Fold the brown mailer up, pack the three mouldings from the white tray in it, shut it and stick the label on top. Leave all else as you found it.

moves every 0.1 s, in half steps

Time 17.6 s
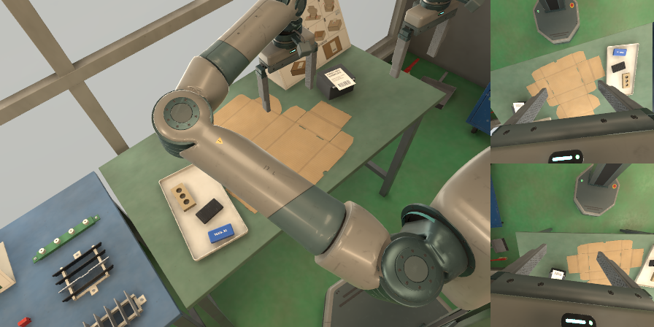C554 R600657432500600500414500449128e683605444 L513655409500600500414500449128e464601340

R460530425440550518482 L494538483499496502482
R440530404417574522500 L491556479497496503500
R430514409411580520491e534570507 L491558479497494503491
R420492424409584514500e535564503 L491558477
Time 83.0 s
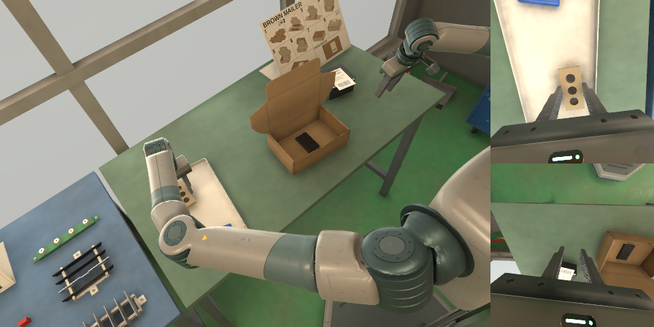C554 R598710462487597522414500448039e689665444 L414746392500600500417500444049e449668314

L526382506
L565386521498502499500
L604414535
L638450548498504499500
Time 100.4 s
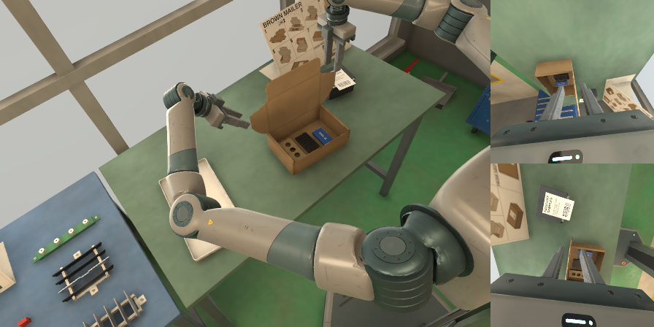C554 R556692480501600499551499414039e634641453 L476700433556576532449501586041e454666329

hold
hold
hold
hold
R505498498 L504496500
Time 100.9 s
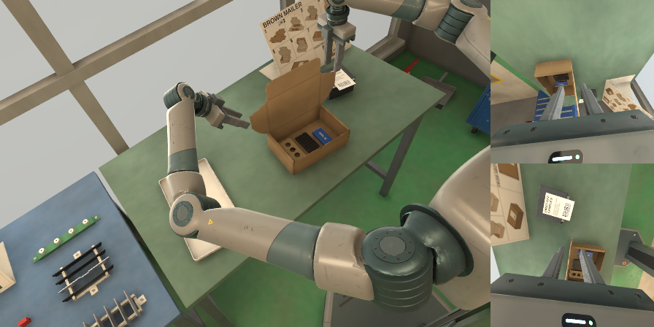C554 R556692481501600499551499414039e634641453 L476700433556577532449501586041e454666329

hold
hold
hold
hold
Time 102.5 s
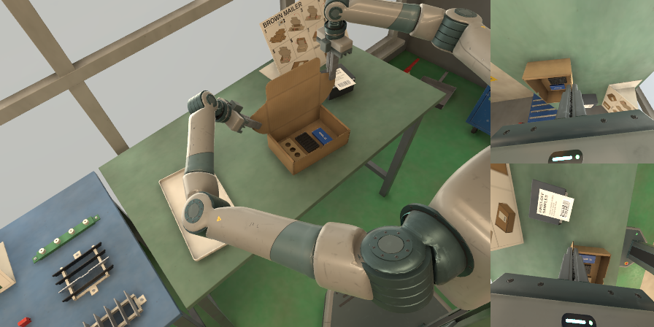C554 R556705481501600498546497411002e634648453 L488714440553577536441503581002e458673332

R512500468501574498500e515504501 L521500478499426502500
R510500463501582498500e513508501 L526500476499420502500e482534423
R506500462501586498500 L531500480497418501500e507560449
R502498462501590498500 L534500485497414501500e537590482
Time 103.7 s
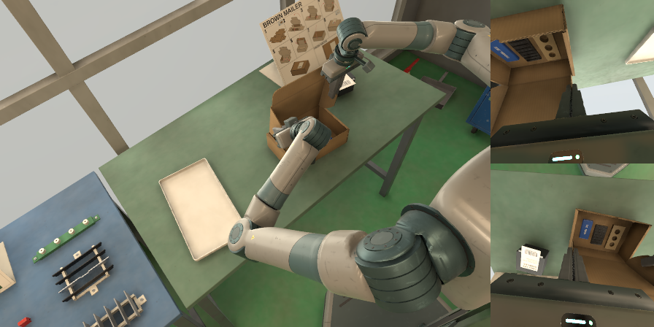C554 R554707461492599515416501445002e643658452 L503716434462565566413499450002e480708330

R519542456547516535500 L520532476552486526500e528566427
R524554454557504537500 L515540472558496533500e519564400
R523548457550500532518 L514536473550500532500e521552412
R517528468533500521500 L512524481533500521500e517532444
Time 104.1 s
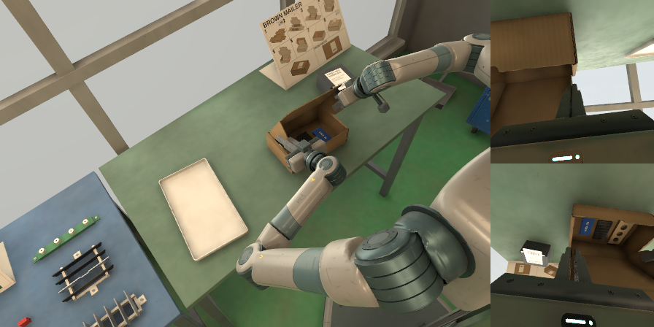C554 R558715454474586545413499451010e655668450 L506722430449533580416502445002e485719316

R512496475
R517460472
R536438478499494497500
R566430502498484493500
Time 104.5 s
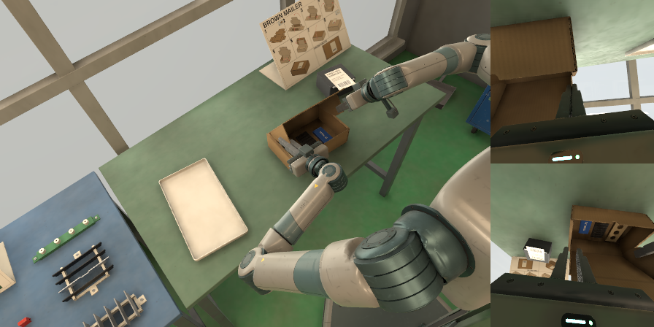C554 R562710450470582549414499449020e658669450 L506723430448526581416502446002e486721313

R577434534496466483500
R553430563493444474500
R514424576491426467513
R477416577490414464500e501398515
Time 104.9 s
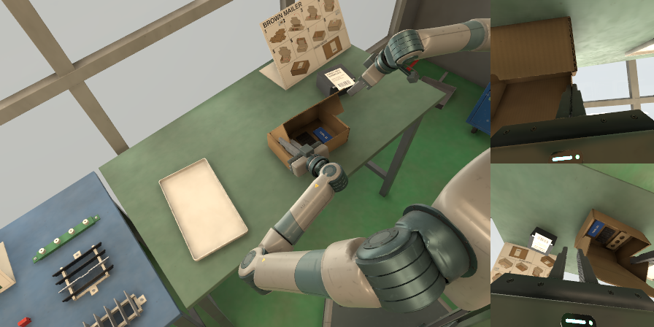C554 R570698460469588536435508424033e672656451 L507723430448526581416502446002e486721313

R455414573491408462523e454398519
R430426542492404460500e402412521
R403446502490398458514e356430518
R383472460491394456500
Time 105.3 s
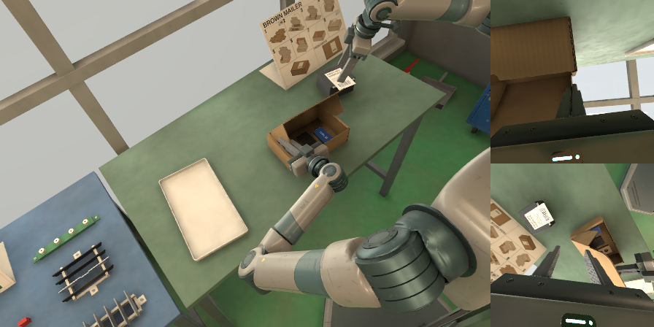C554 R558687466477596513489511401061e660640454 L507723430448526581416502446002e486721313

R375486435492394454509
R375494424492402459500
R378496421494418466500
R388498417496444477500
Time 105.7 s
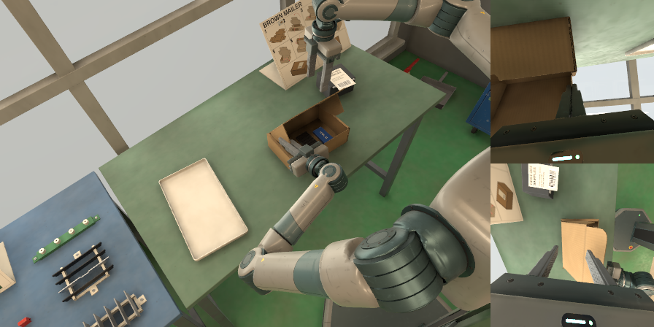C554 R536686454497600500545502411070e626634451 L507723430448526581416502446002e486721313

R401498413500470489500
R431498429
R464498459
R490498486
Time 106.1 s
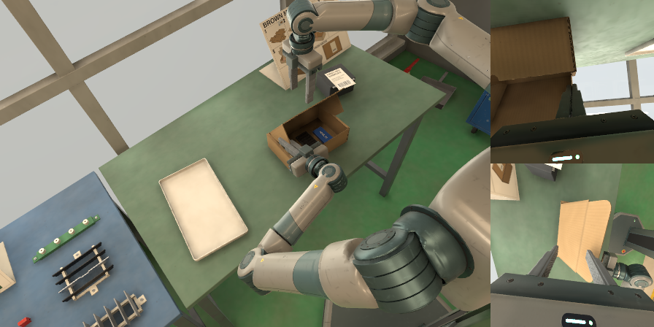C554 R525686444500600500552500415070e609633446 L506723429448526581416502446002e486721313

Re496492499
hold
hold
R501498498500500500500
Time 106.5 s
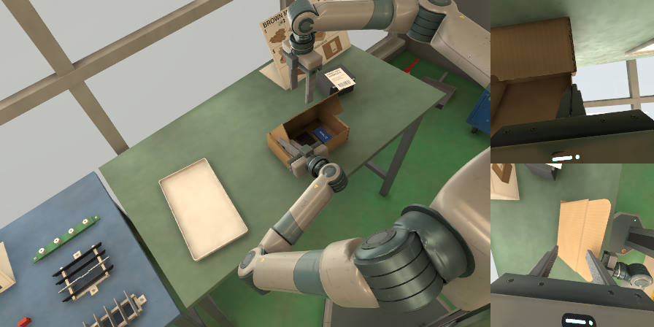C554 R525686444500600500552500415070e609632446 L507723430448526581416501446002e486721313

R501498498
R509510486
R522526470
R530550460
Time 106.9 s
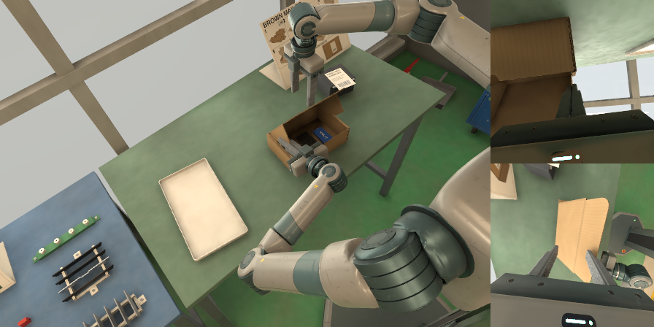C554 R527689441500600500552501415070e610633446 L506723429448526581416502446002e485721313

R528566461
R521580472
R513586483500500500493
R502582501
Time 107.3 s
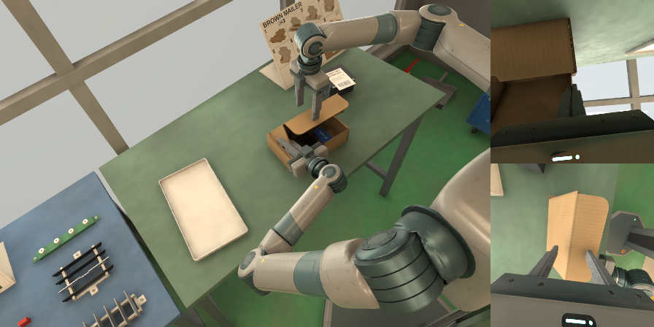C554 R529699436500600500552500415071e613640448 L506724429448525582416502446002e486721313

R494568517500500500474
R490550522506500502500
R490538520512500507481
R492526514520500510500
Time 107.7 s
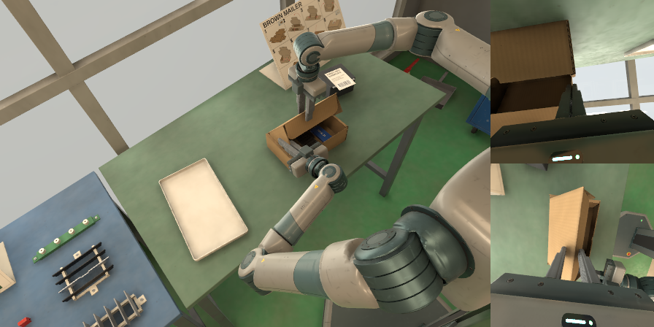C554 R528707440498600504552505415030e613645447 L506724429447525581416501445002e486721313

R496520511519500512500
R496514509514500509500
L504492500501502498514
L504494500
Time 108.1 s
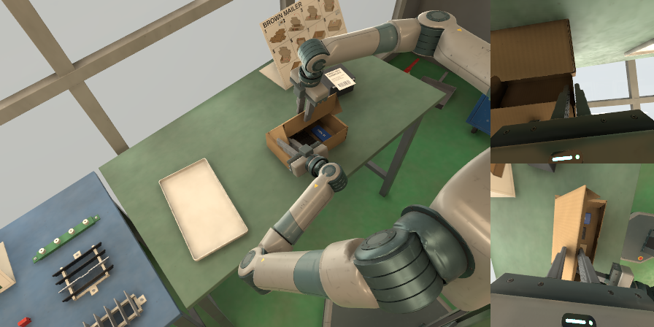C554 R527708441493599512552514416029e615645448 L506723430448526581416501445016e486721313

R501506503
hold
L501500498
L512494479
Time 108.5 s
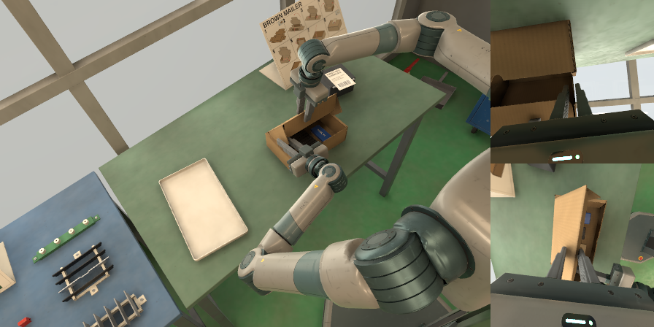C554 R527709441493599511552514416029e615646448 L506723429448526581416502446016e485721313

L527484451
L534478427e506512468
R502504501502502501500 L529476419e500508461
R509516493514502508500 L486468420e469488447
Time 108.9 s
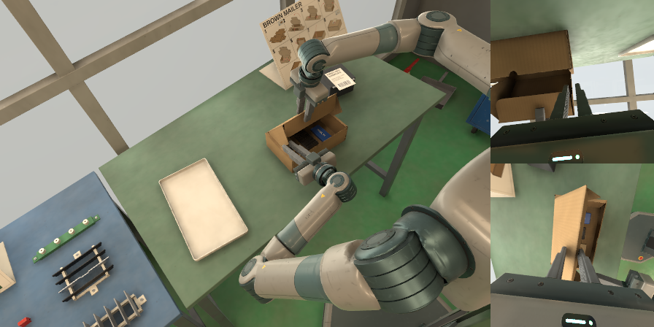C554 R527709441492599511552514416029e615646448 L511721420448526582416502446016e486723308

R516534480530502516500 L432460425e433462428
R525554469544500525500 L417460443e429454434
R525566462551500530500 L442474467e452466458
R524576466554500533500 L481488488e483486487
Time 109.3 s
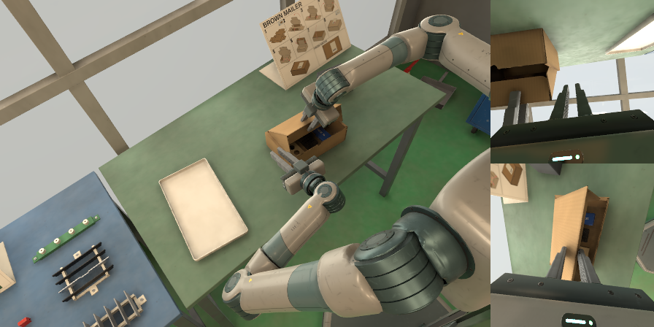C554 R530717436479591537547542423030e620650449 L500715409449526582416502446016e476717297

R520580471552500533506 Le497496501
R519560473527498519500
R517530472494498498518
R517506472464500478500
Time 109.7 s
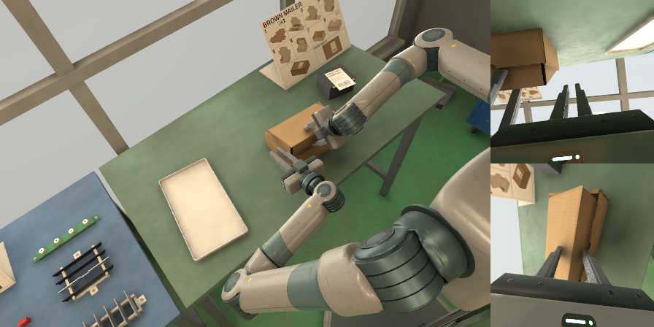C554 R533726432471583548544556429053e621659448 L500715409448526581416502446016e476717297

R519498473444500466516
R520502471438500461500
R518502470437500463500
R517512472446500469500
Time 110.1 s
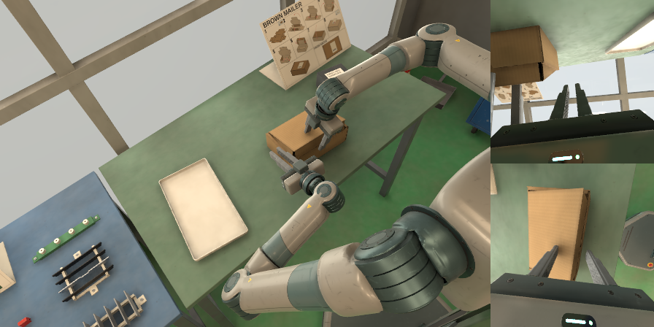C554 R535726427491598516552518416070e621656449 L500715409448526581416502446016e476717297

R512522479456500475500
R508530486474500484500
R505534491486500491503
R504526495
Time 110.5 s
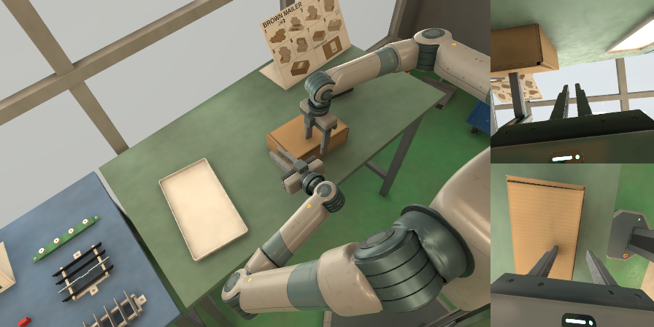C554 R536731425500600500552500415073e618658447 L500715409448526581416502446016e476717297

hold
R503506499
hold
hold
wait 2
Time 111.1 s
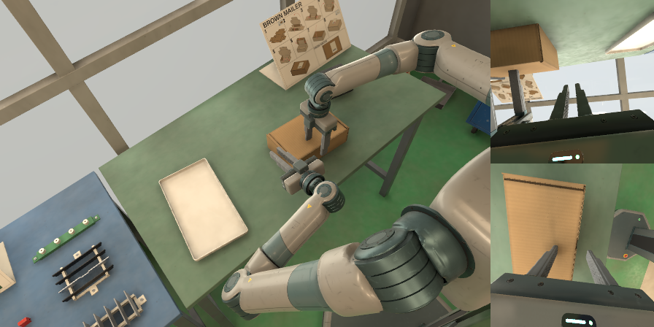C554 R536732425500600500552500415073e618660447 L500715409448526581416502446016e476717297

R503472499e499480504
R506446507501500503500e507464509
R530438544507498515500
R560454583510498530495
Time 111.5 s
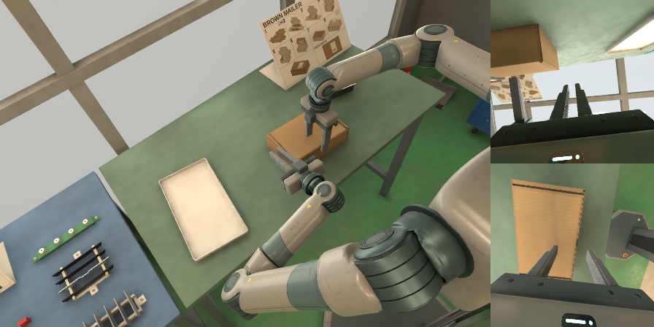C554 R537726427498600501553502415073e621655449 L500715409448526581416502446016e476717297

R584472618515496540500
R592478629517496545494
R594480630517496545500
R593482627517496545494
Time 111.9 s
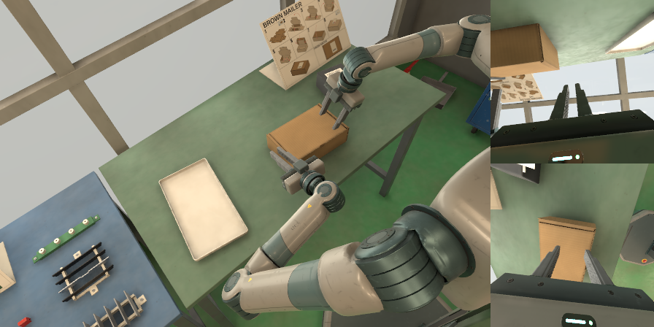C554 R550722445477597509552520417062e653656453 L500715409448526582416502446016e476717297

R594484624517496545500e698510470
R597486623519494546494e688508456
R602488620519494546500e677504446
R604492619519496546496
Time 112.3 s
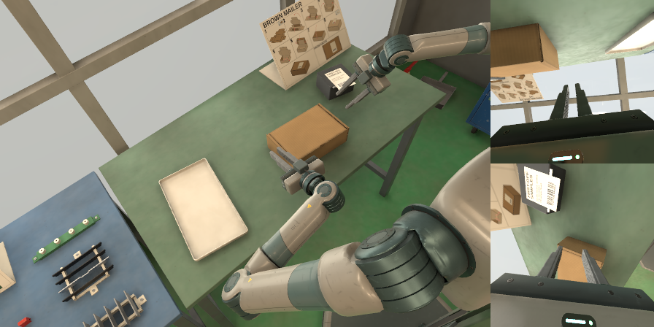C554 R568719469449584518545543422050e686657447 L500715409448526582416502446016e476717297

R605496617517496545500
R598498614518496543500
R570512608515498534500
R535528595510500523500
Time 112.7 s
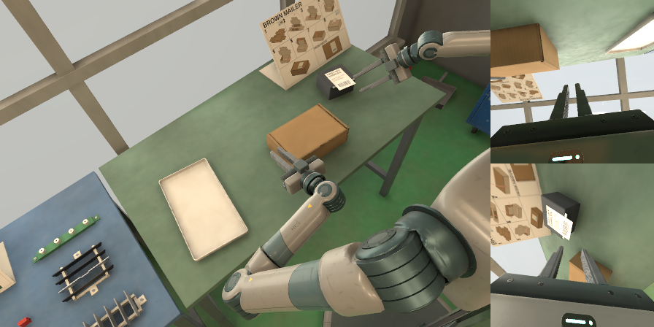C554 R585720489430568523535560428046e707658437 L500715409448526581416502446016e476717297

R507528567506500513500
R497520537
R497506514503500503500
R500500500
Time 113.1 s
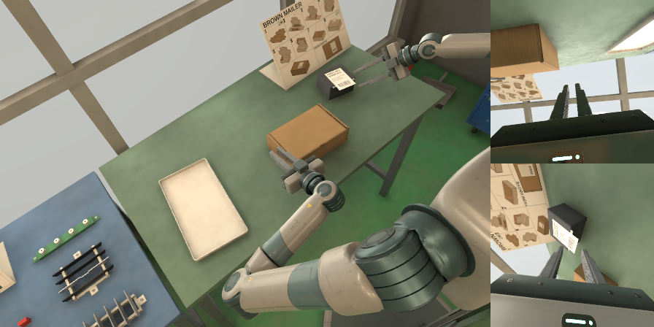C554 R585724498426563525531564430046e705661437 L500715410448526581416502446016e476717297

hold
hold
hold
hold
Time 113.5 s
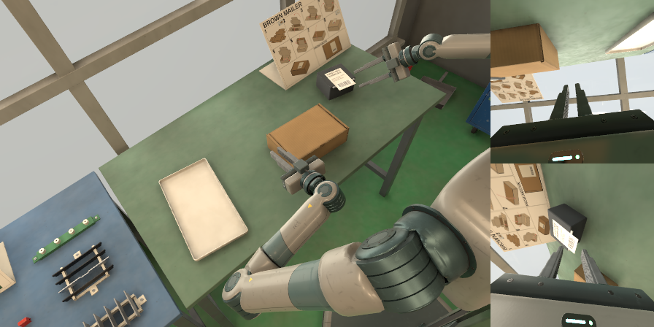C554 R586724498426562525531564430046e705661437 L500715409448526581416502446016e476717297

hold
R497496497
R496496494
hold
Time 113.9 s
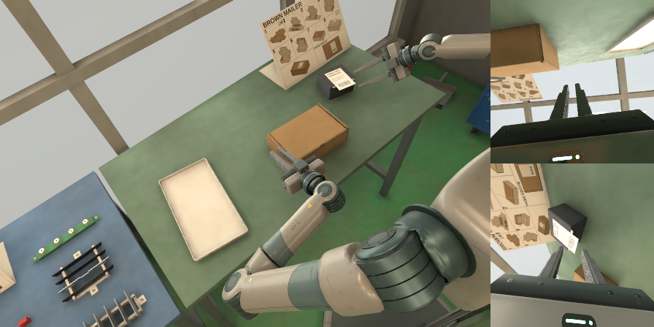C554 R585724498426562525531564430046e705661437 L500715409448526581416502446016e476717297

hold
hold
R476514506500502500500
R456530513500504500500
R442542518
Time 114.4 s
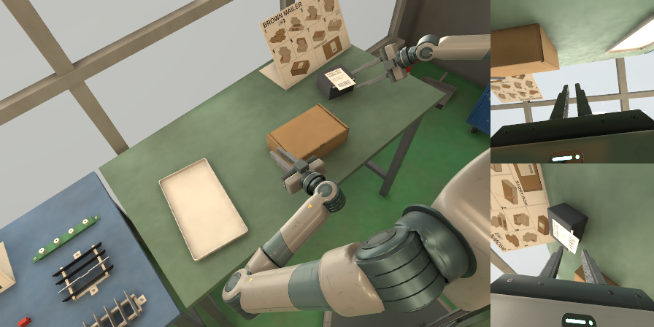C554 R584725498426562525530564430046e702663438 L500715409448526581416502446016e476717297

R447540516501502498468e442524523
R466526511e460514515
R484510502e477504509
hold
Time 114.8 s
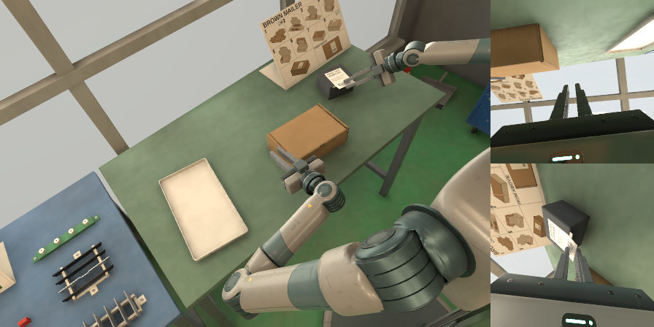C554 R576731501427563526530564429014e695666441 L500715409448526581416502446016e476717297

R496496500
R497486501
R497474501500500500486
R500474500
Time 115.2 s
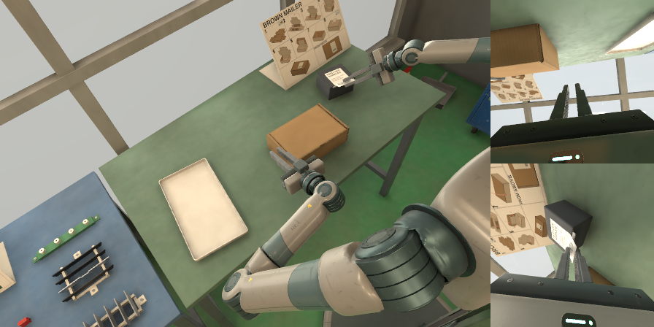C554 R575731502427563526530564429011e695665441 L500715410448526581416502446016e476717297

hold
hold
R501496498
R503486497
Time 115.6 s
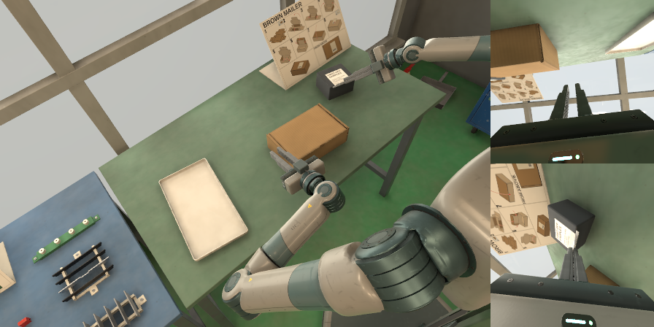C554 R575728502427563526530564429000e695665441 L500715409448526581416502446016e476717297

R508472497
R508444501
R504420501 L500498500497504501497
R490396488500498500500 L506500517479526505500
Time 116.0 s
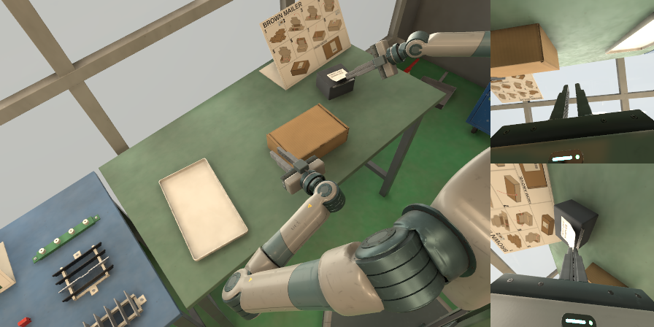C554 R576721502427563526530564429000e697662441 L500715410448526582416501446015e476716297

R471386463500496500500 L511502538460550510495
R449404431500494500500e493462512 L516502553446568512500e392368531
R434432409500492500500 L518502554442574512500
R427464395500490500500 L519502552440576511500
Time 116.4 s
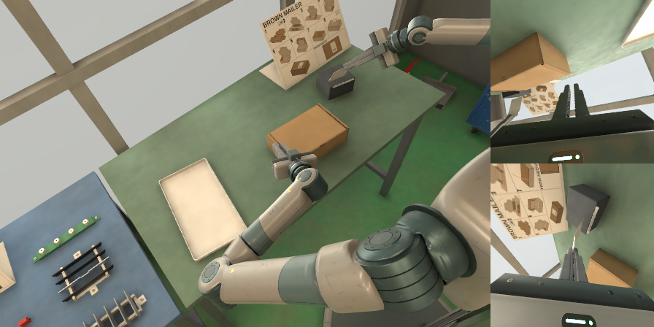C554 R570705494426563524532564430000e697655442 L503716418473545585404485477010e461699301

R422484389500488500500 L519502550440576511500
R421494386500488500500 L521498553440576511500
R422500385500488500500 L521498553440574511503
R420500384499488502500 L520496555438576511496
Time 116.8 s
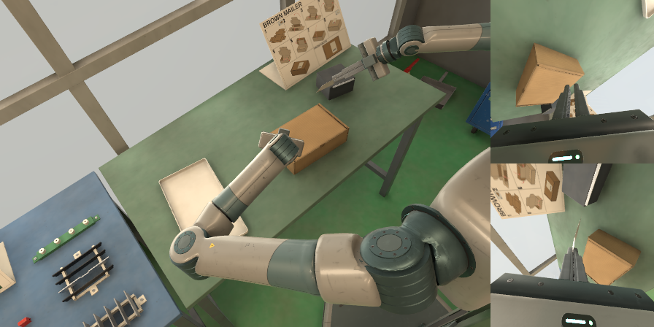C554 R556703475425563520536564432000e690657445 L506717427502572569406478526013e451675314

R419500381499488502500 L521496557437576513500
R417500381499488502500e425526518 L521496557437578513495
R418500383500490500500 L524496554440576511500
R433500400500492500500 L522496545449566510500
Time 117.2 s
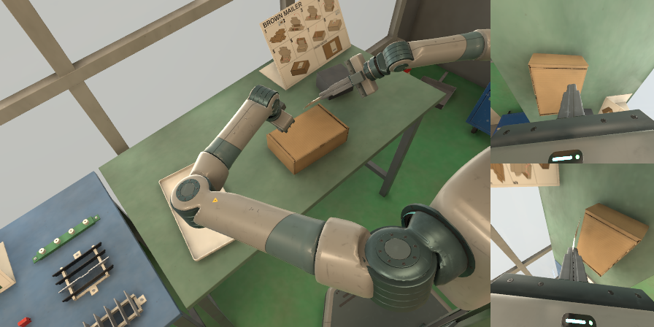C554 R542704456423563515540564435000e679662448 L508717437519592534430489570000e457658338

R454498431 L517494528466544506500
R478498462 L510496512481524504500
R492496482 L504496500
hold
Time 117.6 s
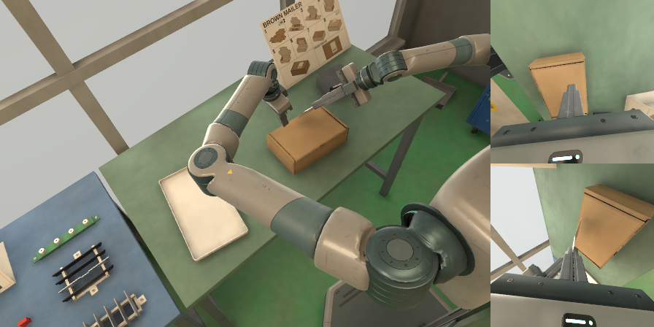C554 R536704447423563513541564435000e672665449 L511717441522596514445500584000e465653352

hold
hold
hold
hold
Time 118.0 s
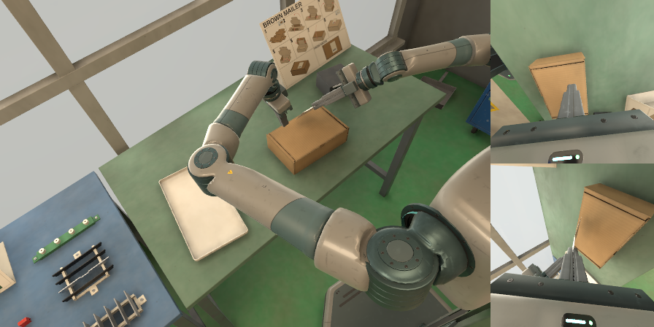C554 R536704447423563513541564436000e672665449 L511717441522597514446500584000e465653352

hold
L497498497
R501498498
hold
hold
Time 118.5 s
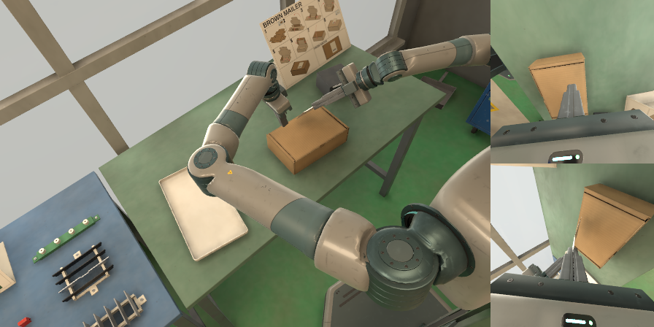C554 R536704447423563513541564436000e672665449 L510717441522597514446500584000e465653352

hold
R500530494507500505500 L534504517
R502562488514498508500 L565512538
R515590467519498512500 L593522555
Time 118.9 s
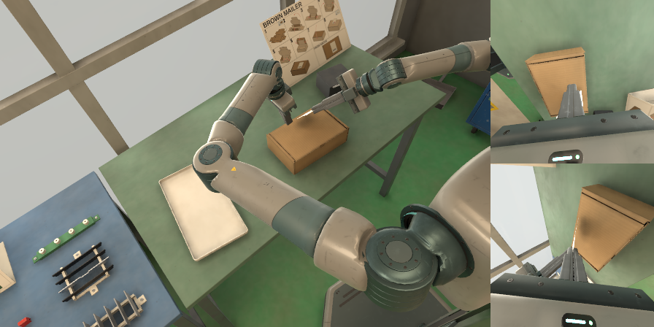C554 R536708446422561515541567438000e673669448 L514717443522596514446500584000e468654355

R528590455522500515500 L595530560
R532582450521500517500 L581540550
R526568461522500515500 L563546537
R514550475519500512500 L535548520
